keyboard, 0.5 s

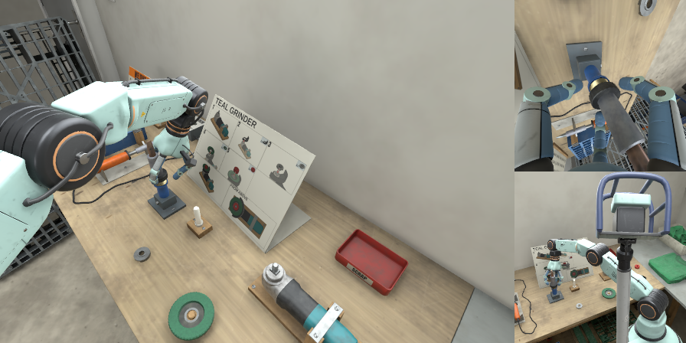R -266 532 599, -41 91 -9, -88 -42 -21, 64, tips 0 -37 146, 36 19 146, -37 21 146. Base. Camera 664, 1 66 75, 100 -1 0

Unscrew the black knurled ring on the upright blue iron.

> f2 s6 e27 thumb 0 -1 0 index 0 1 0
